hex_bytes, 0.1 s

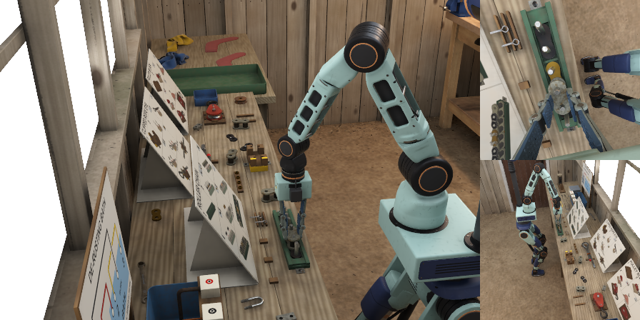R 120 950 1371, 0 100 -1, 99 0 11, 29. Base. Camera 1007, -2 46 89, 100 3 0

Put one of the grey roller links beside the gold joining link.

7FB7FD80A80B8017FDB20800800800
